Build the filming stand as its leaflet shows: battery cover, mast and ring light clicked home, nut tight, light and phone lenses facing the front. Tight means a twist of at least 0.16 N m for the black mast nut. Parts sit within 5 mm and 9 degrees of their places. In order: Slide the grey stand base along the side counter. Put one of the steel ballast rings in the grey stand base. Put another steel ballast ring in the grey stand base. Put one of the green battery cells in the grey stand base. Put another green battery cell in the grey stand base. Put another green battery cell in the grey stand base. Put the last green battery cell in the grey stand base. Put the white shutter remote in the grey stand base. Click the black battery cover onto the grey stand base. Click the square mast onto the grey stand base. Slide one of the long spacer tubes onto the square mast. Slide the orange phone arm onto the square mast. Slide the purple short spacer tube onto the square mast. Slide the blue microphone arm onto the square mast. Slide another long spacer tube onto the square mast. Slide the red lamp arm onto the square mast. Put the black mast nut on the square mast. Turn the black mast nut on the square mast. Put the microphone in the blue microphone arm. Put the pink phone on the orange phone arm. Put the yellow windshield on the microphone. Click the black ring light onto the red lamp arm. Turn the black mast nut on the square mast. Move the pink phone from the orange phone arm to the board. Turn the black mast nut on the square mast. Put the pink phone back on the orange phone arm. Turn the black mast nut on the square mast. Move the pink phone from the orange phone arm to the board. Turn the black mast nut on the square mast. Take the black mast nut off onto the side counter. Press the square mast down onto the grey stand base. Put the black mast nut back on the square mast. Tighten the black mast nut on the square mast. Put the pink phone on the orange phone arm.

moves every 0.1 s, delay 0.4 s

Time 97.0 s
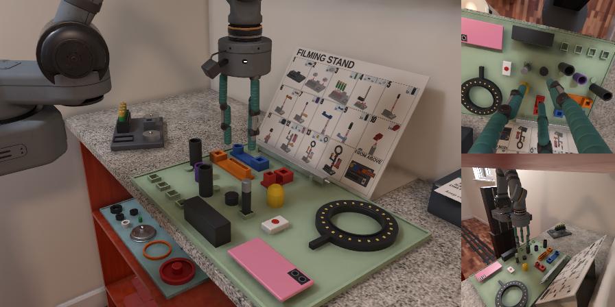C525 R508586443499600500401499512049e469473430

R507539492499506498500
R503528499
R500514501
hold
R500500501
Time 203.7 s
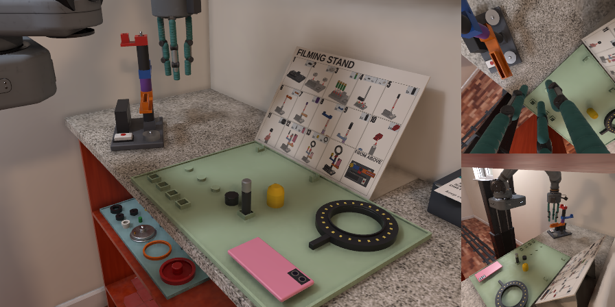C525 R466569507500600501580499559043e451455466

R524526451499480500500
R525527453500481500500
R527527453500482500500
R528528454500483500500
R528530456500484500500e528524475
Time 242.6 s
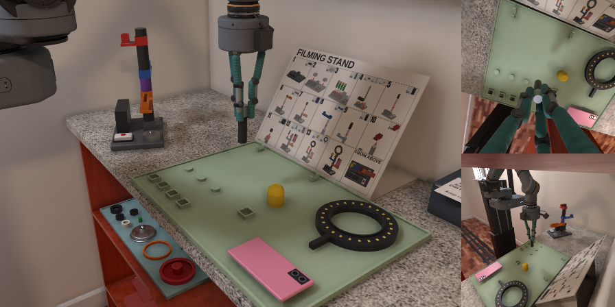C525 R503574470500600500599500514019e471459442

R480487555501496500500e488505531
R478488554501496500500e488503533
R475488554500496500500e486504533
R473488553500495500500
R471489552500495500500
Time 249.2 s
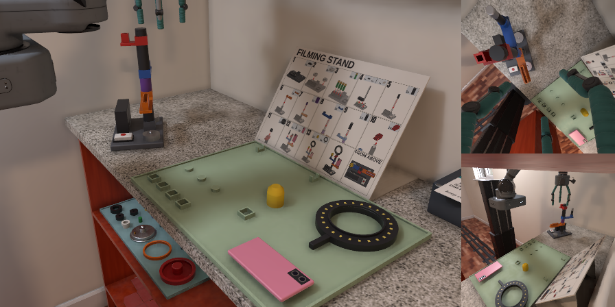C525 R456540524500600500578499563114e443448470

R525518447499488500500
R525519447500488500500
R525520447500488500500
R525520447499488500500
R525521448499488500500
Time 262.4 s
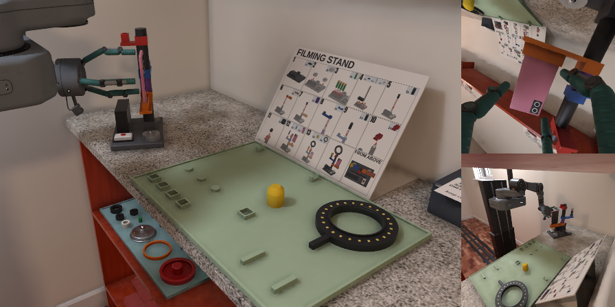C525 R429573527599502512492587548108e369516504

R524509449489524519500e548474499
R526509452491524521500
R529509454494524523500
R532509458497523524500
R533509462500522524500
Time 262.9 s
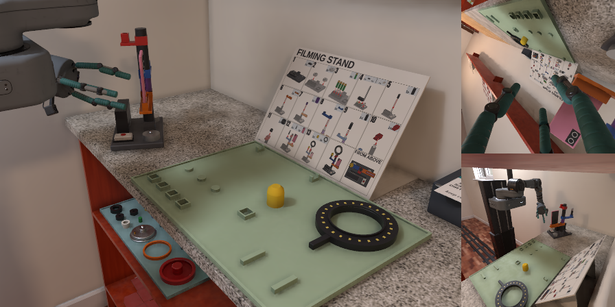C525 R431577498593525473484594531066e381504501

R534509464504522523500
R536509466507521523500
R539509469511520522500
R542509471514520520500
R545510473517519517500
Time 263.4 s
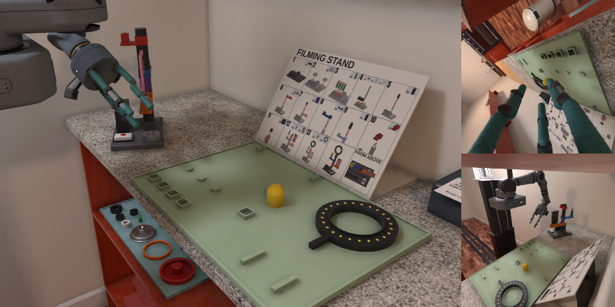C525 R447583476557555439458583537050e417487495

R548511476520519514500
R551511478523519510500
R555511480524518505500
R557512483523517500500e538500436
R559514486522516497500e532509441
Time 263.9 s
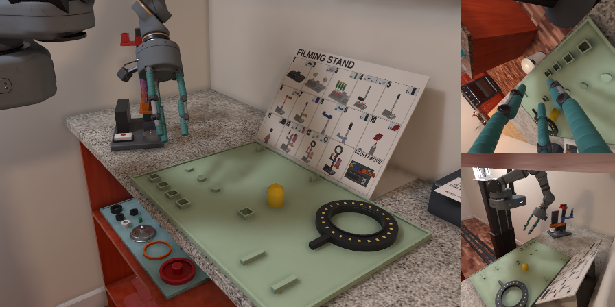C525 R469588460508583445452552571050e457475470

R560515488520515494500
R559517491516513492500
R554521495512510493500
R542523499507506495500
R525523502503502497500
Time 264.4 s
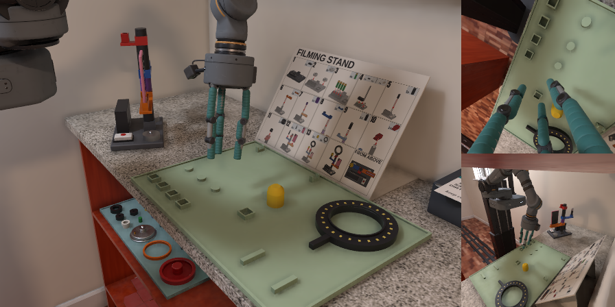C525 R500595450492598484478513597050e479476438

R510517503
R501508503
R499502502500500499500
hold
hold
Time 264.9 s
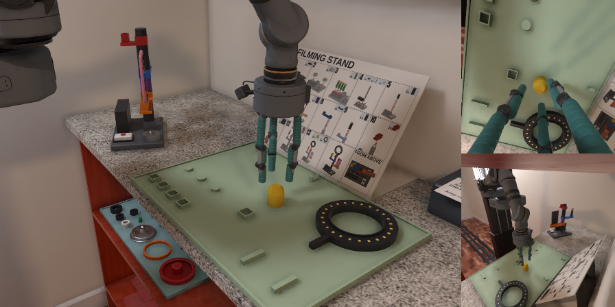C525 R522606448498600500492500600050e489488431

hold
hold
R499500501
hold
R500500501
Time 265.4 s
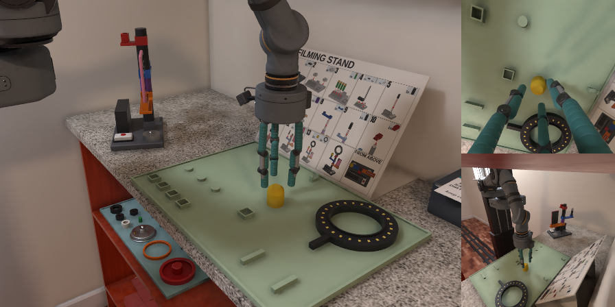C525 R522607448499600500491500600050e489488431

hold
hold
R500504500
R499510500
R500520501
R500526501
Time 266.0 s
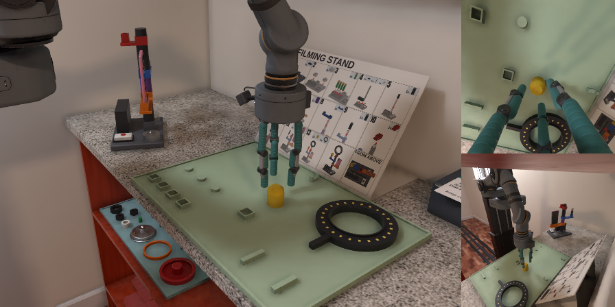C525 R522607448499600500491500600050e489488431

R500522500
R500512500
R500504499
hold
R500500500
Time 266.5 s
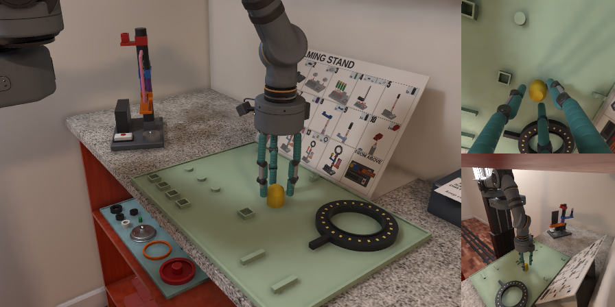C525 R522616449499600500491500600050e491496433

R500500500500500500484
R500500500
hold
hold
hold
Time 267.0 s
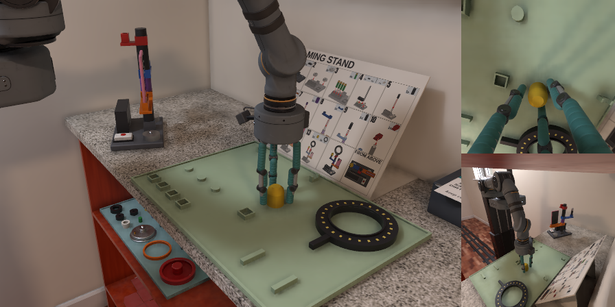C525 R522618449499600500491500600050e491497433

hold
hold
R500497500
R500492500
R500485500
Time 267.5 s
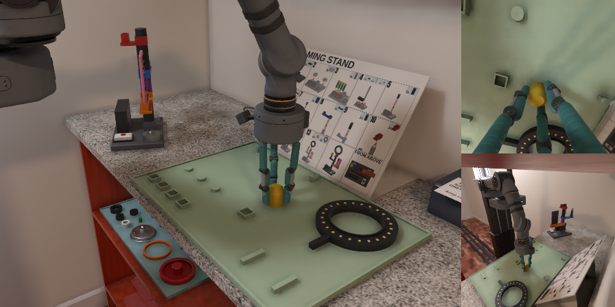C525 R522618449499600500492500600036e491497433

R500481500
R500483500
R500488500500500500500
hold
hold
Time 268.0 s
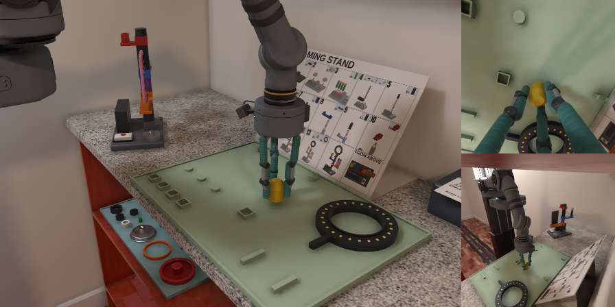C525 R522612449500600500491500600036e490492432

R500500500
hold
hold
hold
R498488506e494494501
R495475514
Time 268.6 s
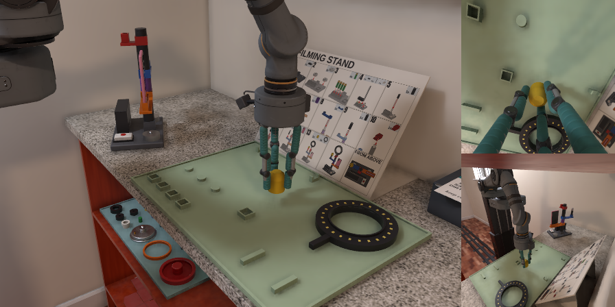C525 R522609448500600500491500600036e489489432

R490465525
R485461535
R482461543
R480462545499499501500
R478464546
R477465547
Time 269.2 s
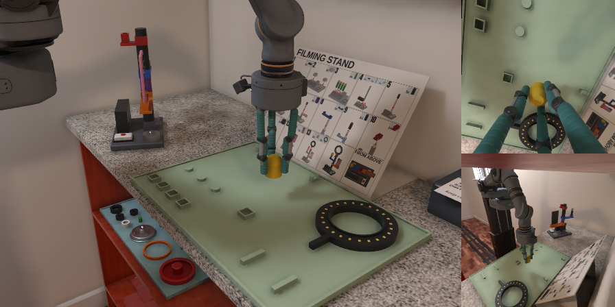C525 R519597456500600501492499600036e483479436

R475466548
R474468547500499500500
R473469547e481490523
R472470547499499501500e483493526
R471471547e484495527
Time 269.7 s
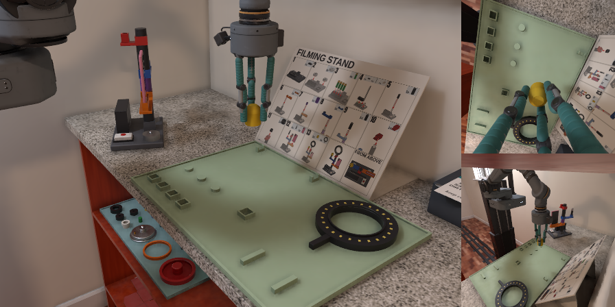C525 R507577481500600500491500600036e473467450

R470473548500499500500
R468474548500499500500
R467474547
R467476546499499501500
R466478547
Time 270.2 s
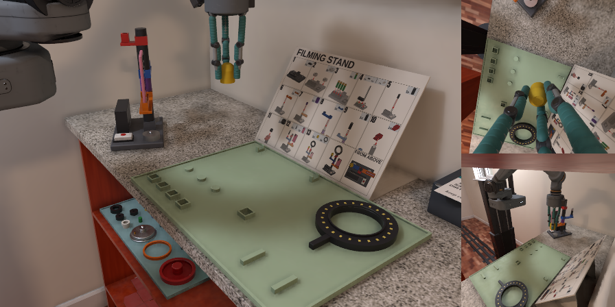C525 R492560506499600499489501599036e463463463

R465479547500499500500
R463480547500499500500
R461482546500499500500
R460485546
R460489545500499500500
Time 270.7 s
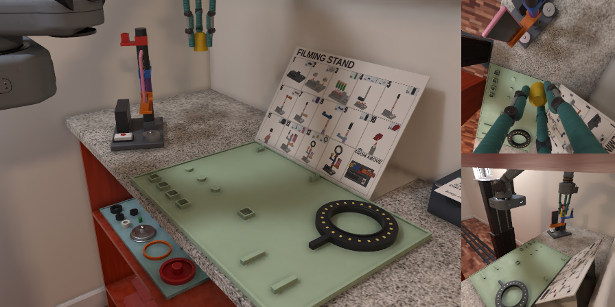C525 R474547532499600498488502599036e453462481

R458492545
R457497544500499499500
R456502543
R460514537500499500500e472525536
R467524529e478526527
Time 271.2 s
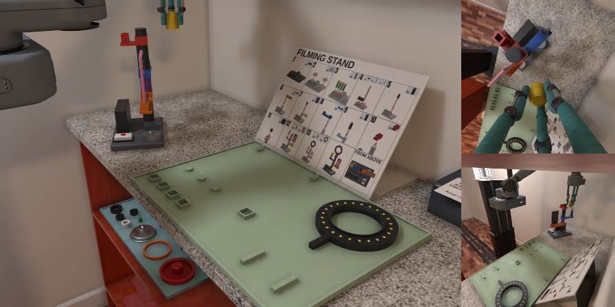C525 R453538556498600498486502599035e440466503

R482527517e489521514
R493524507e498515502
R500514501
hold
hold
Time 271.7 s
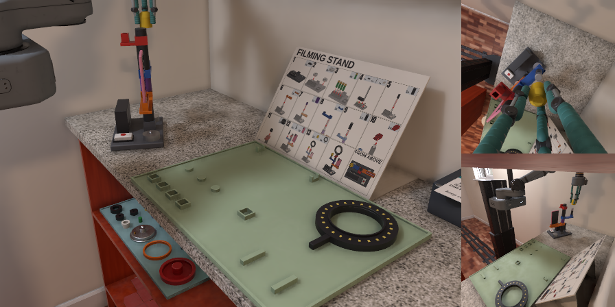C525 R431546576499600496485503599035e427478520

hold
R500502499501499500500
R499504498
R499505498
R500507500
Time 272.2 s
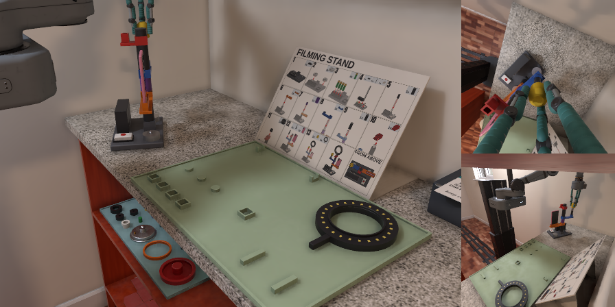C525 R431549576499600497485502599035e427480520

R500512500
R500516500
R501515500
R500512499
R500507500
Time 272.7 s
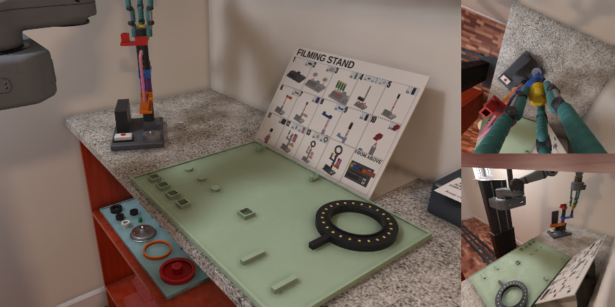C525 R431552576499600498484502599035e428481518

hold
hold
hold
R500500500500500500513
hold
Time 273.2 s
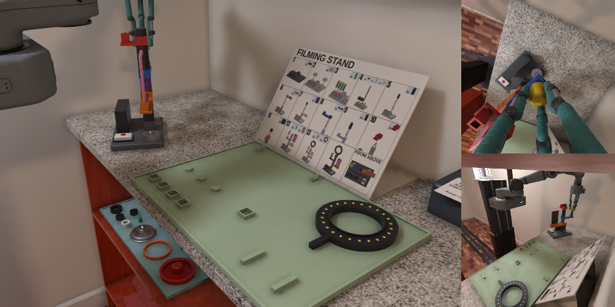C525 R431559575499600498484502599036e428484518

hold
hold
hold
hold
R500493500
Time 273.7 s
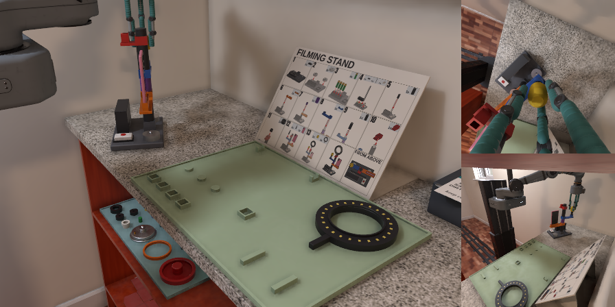C525 R431558576499600498484502599049e428484518

R500480501
R500469501
R500463501
R506463494500500500509
R514465482500499500500
R526473467500498500500
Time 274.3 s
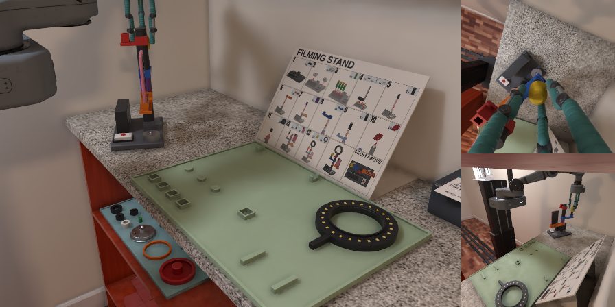C525 R431553576499600498484501599049e428480519

R534485455500496500500
R538497449500494500500
R537505448499493500500e527485452
R536509449499492501500
R536512450499492501500
